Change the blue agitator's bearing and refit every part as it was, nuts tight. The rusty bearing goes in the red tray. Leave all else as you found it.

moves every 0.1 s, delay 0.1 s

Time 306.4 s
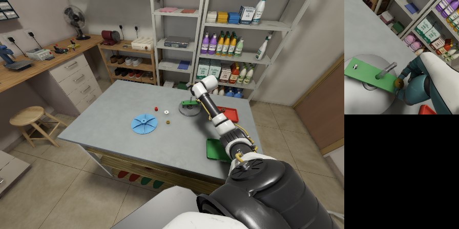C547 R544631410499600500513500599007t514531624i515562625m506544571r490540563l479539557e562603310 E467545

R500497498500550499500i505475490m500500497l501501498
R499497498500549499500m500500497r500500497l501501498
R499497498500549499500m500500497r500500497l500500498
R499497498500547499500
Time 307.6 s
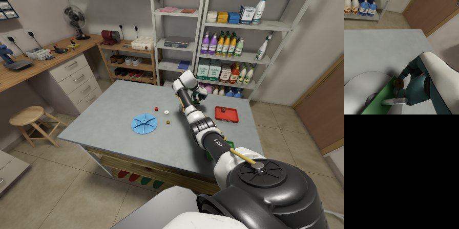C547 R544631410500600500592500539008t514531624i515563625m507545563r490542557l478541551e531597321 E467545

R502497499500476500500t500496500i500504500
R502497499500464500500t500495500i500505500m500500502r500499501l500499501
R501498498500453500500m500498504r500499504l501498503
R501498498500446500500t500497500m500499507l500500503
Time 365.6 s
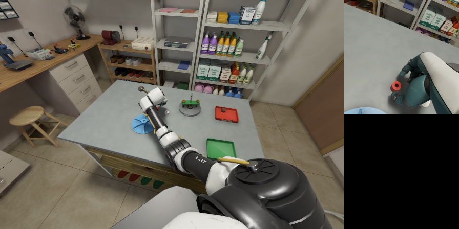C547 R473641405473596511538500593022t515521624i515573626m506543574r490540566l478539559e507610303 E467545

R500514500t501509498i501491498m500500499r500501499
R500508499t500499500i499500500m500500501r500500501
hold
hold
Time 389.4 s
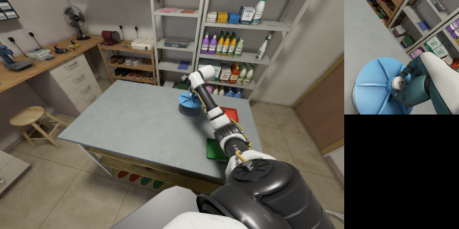C547 R532618410499600500494500600013t515527624i515566626m507545562r490543556l478542551e555601315 E467545

R499499499500558500500
R499499499500558500500
R499499498500558499500
R499499498499551499500
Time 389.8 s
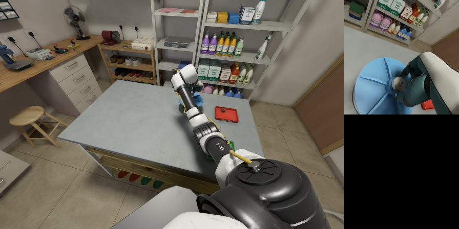C547 R532618410499600501568500573014t514526624i515565626m507545562r490543556l478542551e533601319 E467545

R499499498500543499500
R499499498500535499500
R499499498500531500500
R499499498500520500500
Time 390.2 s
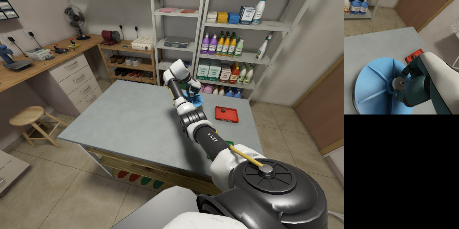C547 R532618410500600501598500521013t513527624i515566626m507545562r490543556l478542551e520587326 E467545

hold
hold
hold
R500499498500496500500t502509498i502491498
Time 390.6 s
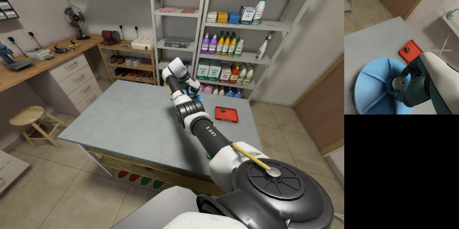C547 R532618410500600501600500503013t513527624i515566626m507545562r490543556l478542551e517580329 E467545

R500499498499490500500t499500500i500499500
R500499498499479500500t500498500i500502500
R500499499500468500500t499496500i500504500
R501499499500457500500t500494500i500506500m500499503r500499502l500499501
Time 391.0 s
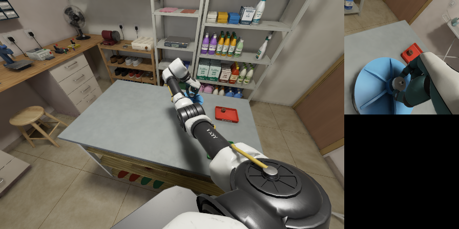C547 R532618410500600500599500517016t514525624i515568626m507545562r490543556l478542551e519585327 E467545

R501497498500450500500t501496500m500499506r500498504l501497503
R500497498500445500500t501498500i500502500r500499503l501498505
R500497498500443500500t501500500m500500506r500499506
R500497499500442500500m499500506l500500502
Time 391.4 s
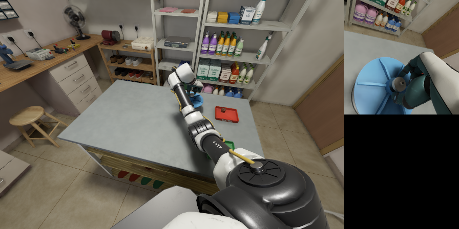C547 R533618410500600500567500574023t514521624i515573626m507544567r490541559l479539554e533601319 E467545

R499497499500441500500r500499505l500501503
R499498499500442501500r500500502
R499498499500443501500m500500502r500500502l500500503
R500497499500446501500
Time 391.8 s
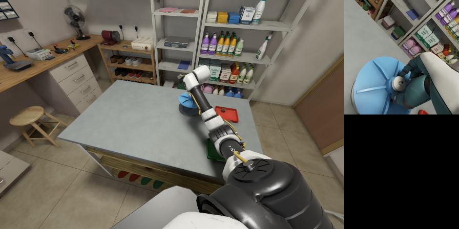C547 R532618410501600500492500600022t515521624i515573626m506544573r490540565l478540557e554601315 E467545

R500497499500449501500
R500497499500453501500
R500497499500456501500l501500501
R500497499500458501500
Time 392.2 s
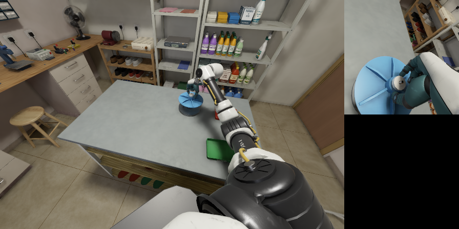C547 R532618410501600500429501570022t515521624i515573626m506544574r490540566l478539559e562592319 E467545

R499497499500465501500
R498498498500480500500
R499498497500493500500
R500498497
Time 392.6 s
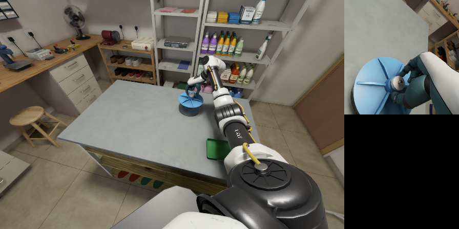C547 R532618410500600500405500531022t515521624i515573626m506544574r490540566l479539560e554583327 E467545

hold
Rt500504500i500494499
R499498498500503499500t501512500i501486500
R499498498500508499500i501487500
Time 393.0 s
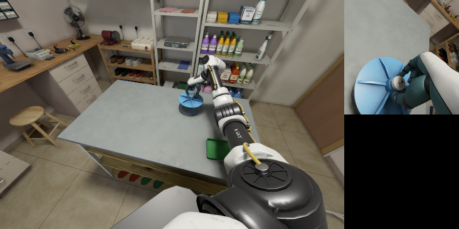C547 R532618410500600500405500530021t515522624i515572626m506544574r490540566l479539560e553582327 E467545

R500498498500518500500t500504500i500498500
R501499498500529500500t501507498i501494497m500500498r500500499l500500499
R501499498500539500500t502514496i502487495m500500497r500500497l500500497
R500498498501544500500t502516495i502483494
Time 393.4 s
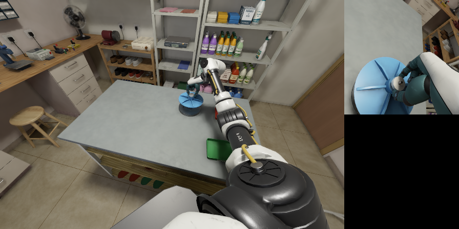C547 R532618410500600500414501551014t514526625i515567626m506544574r490540566l479539560e559588323 E467545

R499498498501547500500m500500497r500500497l501500497
R499498498501550500500t502517495i502481494m500500497r500500497l501501498
R499498498500553500500m500500497l501501498
R499498498500557500500t503518495m500500497r500500497l500500498
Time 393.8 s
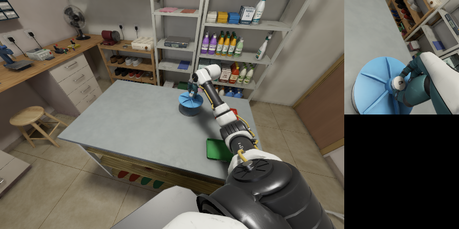C547 R532618410501600500462500592013t514527624i515565625m506544570r490540562l479540556e561598315 E467545

R499498498500558500500
R499498498500559500500m500500497r500501497l500500498
R499498498500560500500
R499498499500559499500m500500497r500501498l500501498
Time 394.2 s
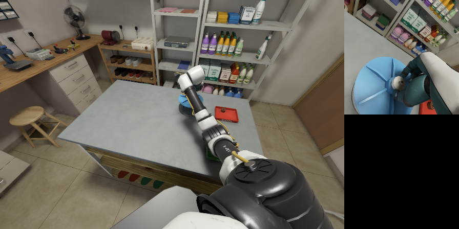C547 R532618410499600500539500592013t514527624i515565625m506544567r490540559l479540554e542603316 E467545

R499498499500556499500
R499497498500548499500i503483495m500501498r500501498l500501498
R499497498500540499500
R499498499499535500500
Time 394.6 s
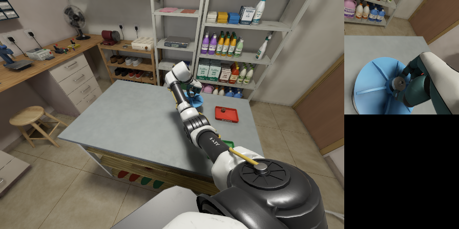C547 R533618410500600501592500539013t513527624i515565625m506544564r490541557l478541552e523594323 E467545

R499498499499526500500
R500497498500514500500
Rt506519495m500500499r499501500
R500498498500501501500
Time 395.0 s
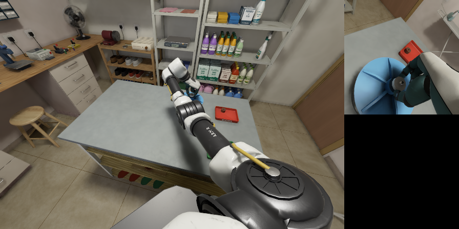C547 R533618410501600501600499504013t512527624i516565625m506545563r490542556l478541551e517581329 E467545

hold
hold
R500498499499496500500t505514496i501487496
R500498499499490500500t501505499i500496499
